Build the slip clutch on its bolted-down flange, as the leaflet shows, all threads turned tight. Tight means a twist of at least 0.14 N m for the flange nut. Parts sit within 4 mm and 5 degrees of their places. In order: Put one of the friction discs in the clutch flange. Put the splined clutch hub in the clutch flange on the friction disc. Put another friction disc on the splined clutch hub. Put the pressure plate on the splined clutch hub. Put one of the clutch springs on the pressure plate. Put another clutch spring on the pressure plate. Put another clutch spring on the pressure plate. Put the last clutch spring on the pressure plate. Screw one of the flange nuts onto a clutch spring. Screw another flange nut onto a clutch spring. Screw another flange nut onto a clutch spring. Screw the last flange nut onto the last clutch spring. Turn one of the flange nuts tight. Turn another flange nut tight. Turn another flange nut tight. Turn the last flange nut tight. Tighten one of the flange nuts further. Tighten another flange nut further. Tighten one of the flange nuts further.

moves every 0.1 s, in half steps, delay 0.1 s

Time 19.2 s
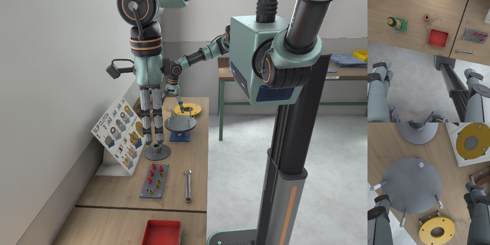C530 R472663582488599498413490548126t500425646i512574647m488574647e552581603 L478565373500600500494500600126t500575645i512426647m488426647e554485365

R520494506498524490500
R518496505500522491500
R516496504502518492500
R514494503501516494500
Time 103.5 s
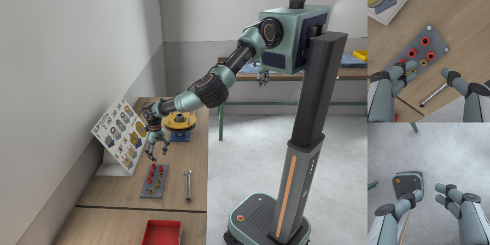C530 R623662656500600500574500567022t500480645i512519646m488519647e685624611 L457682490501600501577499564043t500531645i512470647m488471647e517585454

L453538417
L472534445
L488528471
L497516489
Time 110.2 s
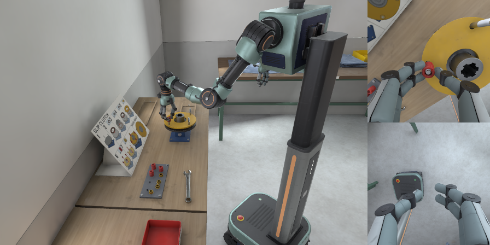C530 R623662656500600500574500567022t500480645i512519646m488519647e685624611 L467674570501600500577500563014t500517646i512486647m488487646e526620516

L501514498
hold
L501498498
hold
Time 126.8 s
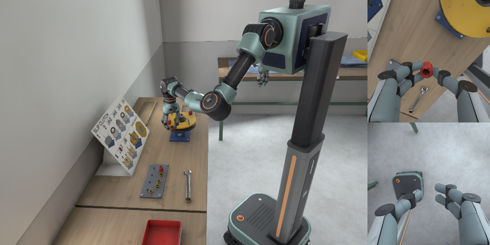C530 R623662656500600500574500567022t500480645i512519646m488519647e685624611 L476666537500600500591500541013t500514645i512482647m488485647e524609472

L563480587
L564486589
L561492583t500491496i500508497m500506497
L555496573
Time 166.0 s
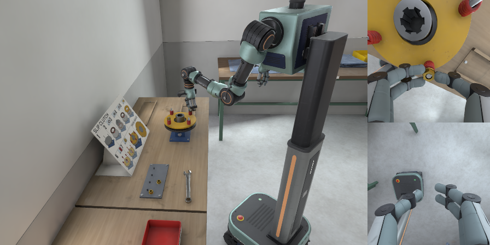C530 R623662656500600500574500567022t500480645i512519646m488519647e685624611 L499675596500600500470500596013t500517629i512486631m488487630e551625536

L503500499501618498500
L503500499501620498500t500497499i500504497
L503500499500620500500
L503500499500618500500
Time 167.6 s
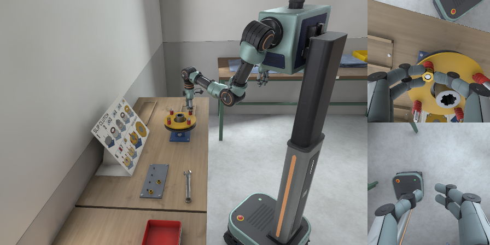C530 R623662656500600500574500567022t500480645i512519646m488519647e685624611 L499675595499600500497500400012t500516629i512486630m488487630e552626535

L504498497501620498500
L505498496501618498500
L505498496500618500500
L505498496500618500500
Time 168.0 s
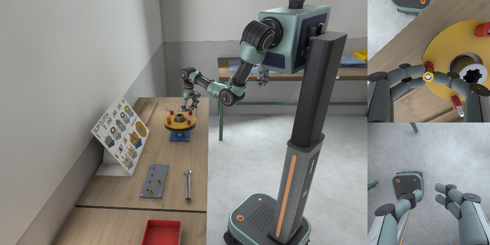C530 R623662656500600500574500567022t500480645i512519646m488519647e685624611 L498675596500600501421500438011t500516629i512487630m488488630e551626535

L505498496500618500500
L505498496500620500500
L503498495498622499500
L502498496499612497500
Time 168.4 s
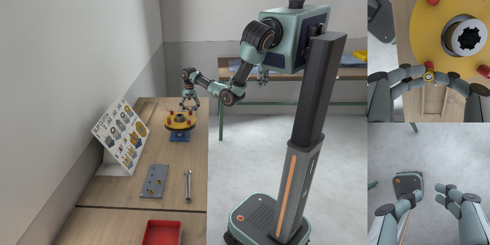C530 R623662656500600500574500567022t500480645i512519646m488519647e685623611 L499675596499600501402499520011t500516629i512487630m488488630e551626535

L502498496501572498500
L502498496500528500500
hold
hold
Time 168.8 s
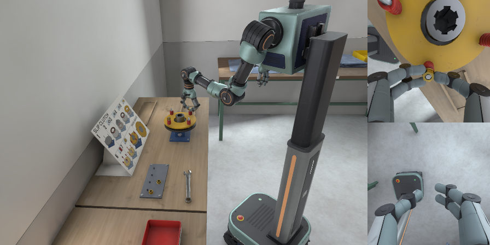C530 R623662656500600500574500567022t500480645i512519646m488519647e685623611 L499675596500600501420500560011t500516629i512487630m488488630e551626536

L503498495500500500500t500499500i500503499
Li500501500
Lt500501500i500499500m500499500
Lt500502500i500497500m500497500
Lt500504500i500496500m500496500
L499496497t500505501i500495500m500495500
L499480497t500508501i500492500m500491500
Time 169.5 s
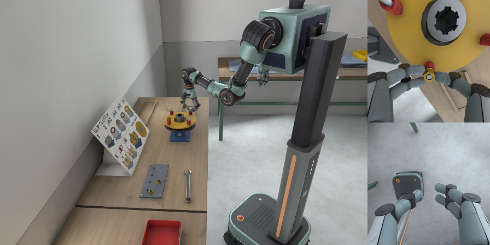C530 R623662656500600500574500567022t500480645i512519646m488519647e685624611 L499675596500600500420500560016t500519629i512485630m488486630e551626535

L497464492500498500500t500504500
L488462462500484500500t500502500
L476470425500464500500
L464484394500450500500
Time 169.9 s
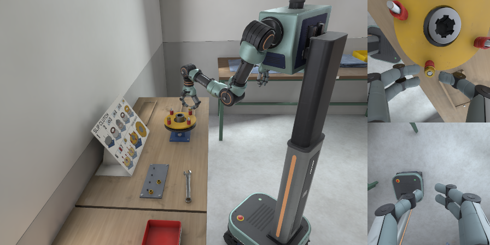C530 R623662656500600500574500567022t500480645i512519646m488519647e685624611 L498670593500600500417500556029t500524629i512478630m488478630e550626534

L459496378500444500500
L457500370500440500500
L458500373501440498500
L457502377501440498500
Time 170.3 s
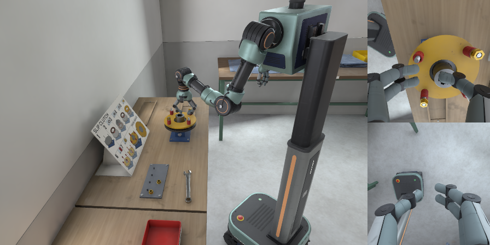C530 R623662656500600500574500567022t500480645i512519646m488519647e685624611 L490668568500600500402499519030t500524629i512477630m488477630e541628510

L458506375500440500500
L460512376500442500500
L461520379500442500500
L462528382500442500500
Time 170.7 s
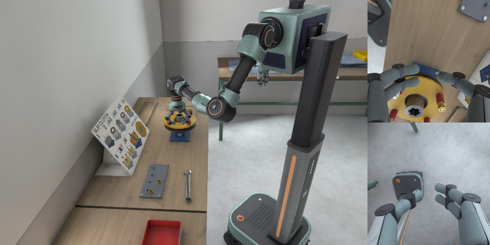C530 R623662656500600500574500567022t500480645i512519646m488519647e685624611 L481670542500600501403500476030t500524629i512477630m488477630e529616478

L460536381500442500500
L461540383500444500500
L461540383500444500500
L463540384500444500500
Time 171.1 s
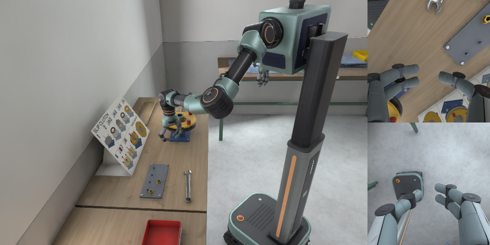C530 R623662656500600500574500567022t500480645i512519646m488519647e685624611 L472678517500600501422501438030t500524629i512477630m488477630e523597459

L464540382499444502500
L463542384499444502500
L464540387499446502500
L466544395500450500500
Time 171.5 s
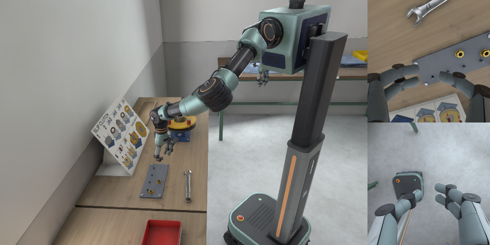C530 R623662656500600500574500567022t500480645i512519646m488519647e685624611 L464687492500600501454501411030t500524629i512477630m488477630e521588454

L473544412500458500500
L486544448499474502500
L497536480497492501500
L502522496
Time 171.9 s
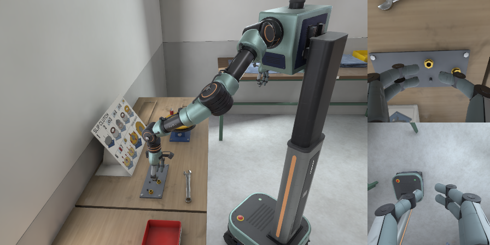C530 R623662656500600500574500567022t500480645i512519646m488519647e685624611 L458697474500600501483501402030t500524629i512477630m488477630e522595457

L504506502
hold
hold
hold
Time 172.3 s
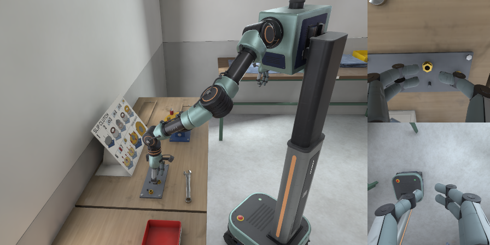C530 R623662656500600500574500567022t500480645i512519646m488519647e685624611 L458700474500600500483500401030t500524629i512477630m488477630e523598460

hold
L501508503
L500518504
L502526505
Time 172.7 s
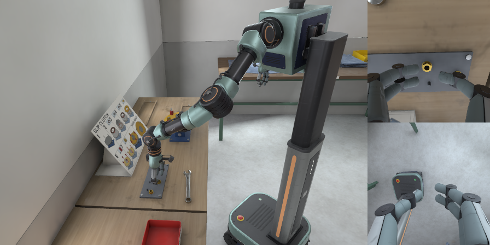C530 R623662656500600500574500567022t500480645i512519646m488519647e685624611 L458701474500600500483500402030t500524629i512477630m488477630e523599460

L503532504
L502526501
L503516499
L503506499
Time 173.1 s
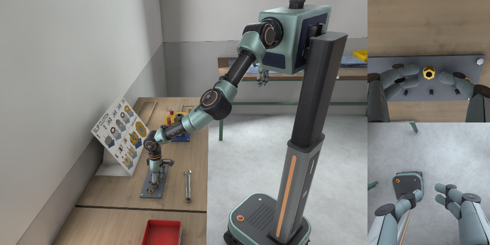C530 R623662656500600500574500567022t500480645i512519646m488519647e685624611 L457707475500600500483500402030t500524629i512477630m488477630e523604466

hold
Li500499501m500499501
hold
Lt500495500i500503501m500503501
Li500504501m500504501
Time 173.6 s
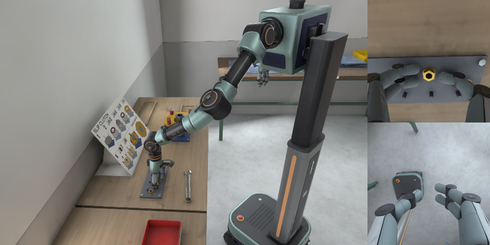C530 R623662656500600500574500567022t500480645i512519646m488519647e685624611 L457708475500600500483500402030t500524629i512477630m488477630e523605467

Li500504500
Lt500497500i500505500m500505500
Li500505500m500505500
Lt500498500
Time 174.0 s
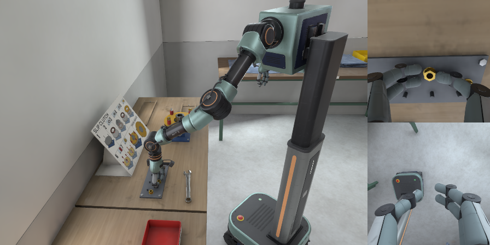C530 R623662656500600500574500567022t500480645i512519646m488519647e685624611 L457708475500600500483500402021t500519629i512481630m488481630e523605467

Lt500497501i500504501m500504501
Li500504501m500504501
Lt500497501i500501501m500504501
Lt500502500i500499500m500505500
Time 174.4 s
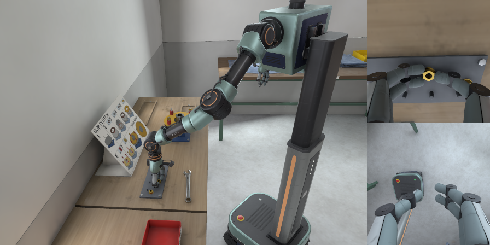C530 R623662656500600500574500567022t500480645i512519646m488519647e685624611 L457708475500600500483500402014t500517630i512485631m488486631e523605467

Lt500500499i500501499m500501499
Lt500498499i500503499m500502499
L504498497t500496498i500503499m500501499
L504484497
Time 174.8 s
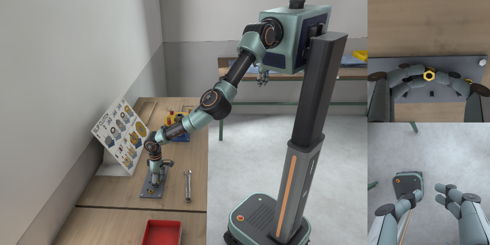C530 R623662656500600500574500567022t500480645i512519646m488519647e685624611 L457708475500600500483500402013t500517629i512486630m488489630e523605467

L502462501500496500500
L506434514499480502500i500504498
L517420533499460502500
L525434551502442501500
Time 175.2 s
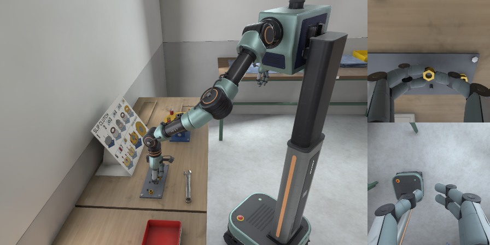C530 R622662656500600500574500567022t500480645i512519646m488519647e685624611 L458701476500600500489499401013t500517629i512485631m488488630e523599460

L529454562503430499500
L531468567501424498500
L530470569500418500500
L531472567500416500500
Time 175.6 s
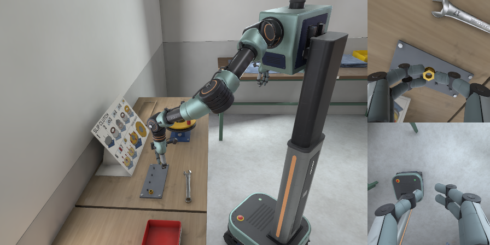C530 R623662656500600500574500567022t500480645i512519646m488519647e685624611 L463690488500600500536500407013t500517629i512485631m488488630e522590454

L531470570502414501500
L534470574502410501500
L536470575500408500500
L535470576500406500500
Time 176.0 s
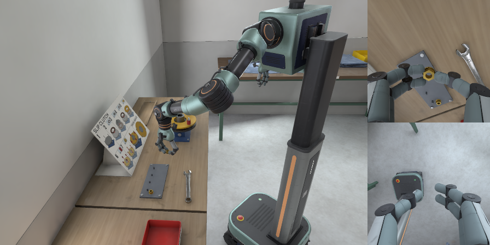C530 R623662656500600500574500567022t500480645i512519646m488519647e685624611 L469684503500600500584500445013t500517629i512485631m488488630e522590454

L534470578500406500500
L536468579502404501500
L535468581502404501500
L536468579500404500500
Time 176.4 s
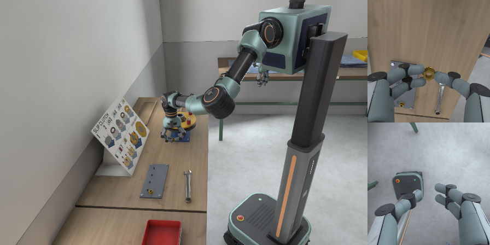C530 R623662656500600500574500567022t500480645i512519646m488519647e685624611 L476678520500600500599500511013t500517629i512485631m488488630e525599460

L537470582500402500500
L538472580500402500500
L538474580500404500500
L536476579500404500500
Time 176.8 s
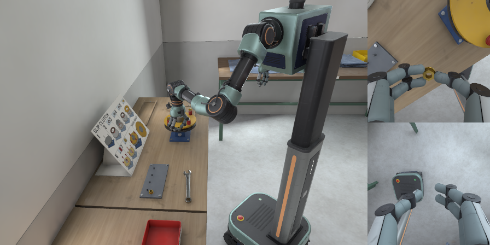C530 R623662656500600500574500567022t500480645i512519646m488519647e685624611 L484671538500600500568500573013t500517629i512485631m488488630e530613472

L535480581500402500500
L536482579499404502500
L536484575499410502500
L532486568500416500500
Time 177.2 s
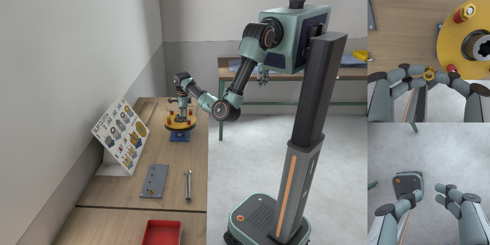C530 R623662656500600500574500567022t500480645i512519646m488519647e685624611 L491667555500600500503500600013t500517629i512485631m488488630e538625493

L524496550500436500500
L514504530500462500500
L507504513500482500500
hold
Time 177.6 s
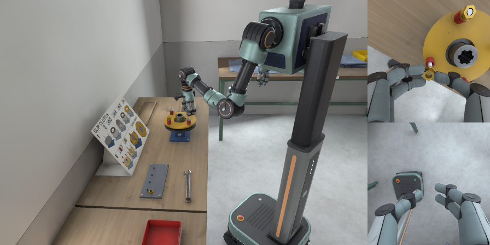C530 R623662656500600500574500567022t500480645i512519646m488519647e685624611 L496666567500600500458500591013t500517629i512485631m488488630e545629507

hold
hold
L501512498499500502500
L501524498497500501500
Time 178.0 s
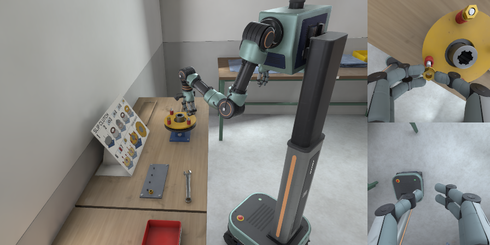C530 R623662656500600500574500567022t500480645i512519646m488519647e685624611 L496666567500600500455500589013t500517629i512485631m488488630e546629508

L504528497497500501500
L503524499497500501500
L502518496
L501514498
